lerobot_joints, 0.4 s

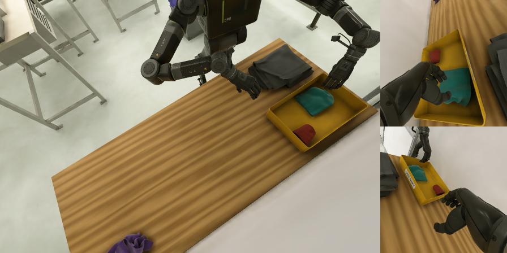R joints 59 53 -64 127 55 -55 26, 413 -89 1032, 14 15 -98, 67 71 21, 60, tips 15 9 124, 21 84 126, 4 84 125, -13 85 122, -27 87 109. L joints 43 55 -38 85 86 -74 -44, 487 333 947, -4 7 -100, -52 85 8, 34, tips 15 -23 124, 21 -71 125, 4 -72 125, -13 -72 122, -28 -74 109. Torso joints 372. Base. Camera 824 -434 1786, -42 3 -91, 35 93 -14
{"right_j1.pos": 58.9, "right_j2.pos": 52.9, "right_j3.pos": -64.4, "right_j4.pos": 126.8, "right_j5.pos": 55.2, "right_j6.pos": -55.3, "right_j7.pos": 26.4, "right_grip.pos": 62, "right_thumb_x.pos": 15.2, "right_thumb_y.pos": 9.3, "right_thumb_z.pos": 124.3, "right_index_x.pos": 21.0, "right_index_y.pos": 84.3, "right_index_z.pos": 125.5, "right_middle_x.pos": 4.0, "right_middle_y.pos": 84.0, "right_middle_z.pos": 125.1, "right_ring_x.pos": -13.0, "right_ring_y.pos": 85.2, "right_ring_z.pos": 121.9, "right_little_x.pos": -27.4, "right_little_y.pos": 86.7, "right_little_z.pos": 109.1, "left_j1.pos": 43.5, "left_j2.pos": 54.8, "left_j3.pos": -38.2, "left_j4.pos": 85.0, "left_j5.pos": 85.8, "left_j6.pos": -73.7, "left_j7.pos": -43.6, "left_grip.pos": 35, "left_thumb_x.pos": 14.9, "left_thumb_y.pos": -22.7, "left_thumb_z.pos": 124.4, "left_index_x.pos": 21.1, "left_index_y.pos": -71.0, "left_index_z.pos": 125.1, "left_middle_x.pos": 3.9, "left_middle_y.pos": -71.7, "left_middle_z.pos": 125.4, "left_ring_x.pos": -12.6, "left_ring_y.pos": -72.0, "left_ring_z.pos": 121.7, "left_little_x.pos": -27.9, "left_little_y.pos": -73.9, "left_little_z.pos": 108.8, "t1.pos": 372.0, "forward.pos": 0.0, "left.pos": 0.0, "turn_left.pos": 0.0}

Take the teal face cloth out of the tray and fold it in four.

{"right_j1.pos": 58.9, "right_j2.pos": 52.9, "right_j3.pos": -64.4, "right_j4.pos": 126.7, "right_j5.pos": 55.2, "right_j6.pos": -55.2, "right_j7.pos": 26.3, "right_grip.pos": 62, "right_thumb_x.pos": 15.3, "right_thumb_y.pos": 9.4, "right_thumb_z.pos": 124.3, "right_index_x.pos": 21.0, "right_index_y.pos": 84.3, "right_index_z.pos": 125.5, "right_middle_x.pos": 4.1, "right_middle_y.pos": 84.1, "right_middle_z.pos": 125.0, "right_ring_x.pos": -13.0, "right_ring_y.pos": 85.4, "right_ring_z.pos": 121.9, "right_little_x.pos": -27.2, "right_little_y.pos": 86.4, "right_little_z.pos": 109.0, "left_j1.pos": 45.6, "left_j2.pos": 50.4, "left_j3.pos": -39.9, "left_j4.pos": 81.6, "left_j5.pos": 85.3, "left_j6.pos": -75.6, "left_j7.pos": -48.4, "left_grip.pos": 45, "left_thumb_x.pos": 14.9, "left_thumb_y.pos": -17.7, "left_thumb_z.pos": 124.4, "left_index_x.pos": 21.1, "left_index_y.pos": -75.5, "left_index_z.pos": 125.1, "left_middle_x.pos": 3.9, "left_middle_y.pos": -76.2, "left_middle_z.pos": 125.4, "left_ring_x.pos": -12.6, "left_ring_y.pos": -76.5, "left_ring_z.pos": 121.7, "left_little_x.pos": -27.9, "left_little_y.pos": -78.4, "left_little_z.pos": 108.8, "t1.pos": 372.0, "forward.pos": 0.0, "left.pos": -0.1, "turn_left.pos": 0.0}
